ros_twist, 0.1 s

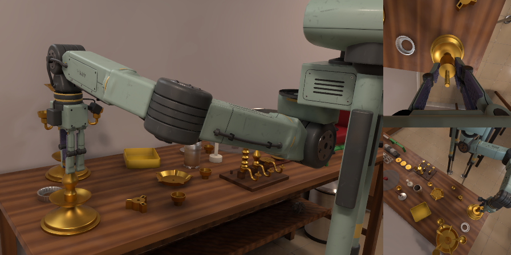R 709 250 157, 0 0 -100, -98 19 0, 32. Base. Camera 42 813 467, 49 -84 -24, -85 -52 6

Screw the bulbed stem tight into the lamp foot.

twist: {linear: {x: 0.002, y: 0.002, z: -0.005}, angular: {x: 0.00, y: 0.00, z: -1.78}}
gripper: {position: 0.019}
cmd_vel: {linear: {x: 0.000, y: 0.000}, angular: {z: 0.00}}
